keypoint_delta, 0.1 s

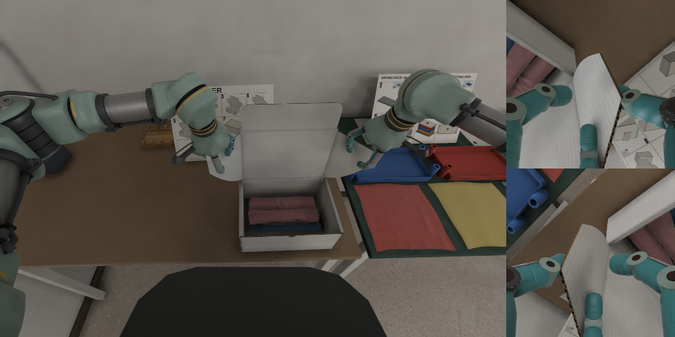R 307 458 434, -9 96 25, -94 0 -35, 41, tips 0 -28 146, 24 14 146, -23 17 147. L -96 459 418, 7 97 25, -96 0 27, 40, tips 0 28 147, 24 -14 147, -24 -16 147. Base. Head 0 50. Camera 725, 0 77 64, 100 0 0

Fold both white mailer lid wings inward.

R497501497498501494516501512t500505498i494496498m505493497 L510501499497501494491501507t500497499i500500500m495503501 B500500500
